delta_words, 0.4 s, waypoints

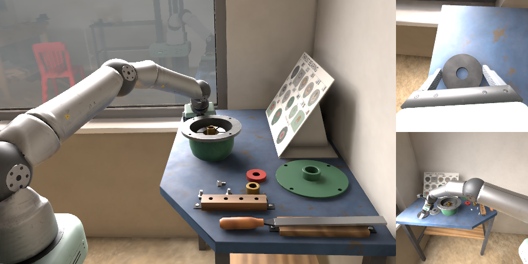R -24 537 1259, -5 82 57, 100 0 10, 99. Camera 553, -2 41 91, 100 5 0

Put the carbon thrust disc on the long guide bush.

R up 27 near 2 tipaway 0 close 10
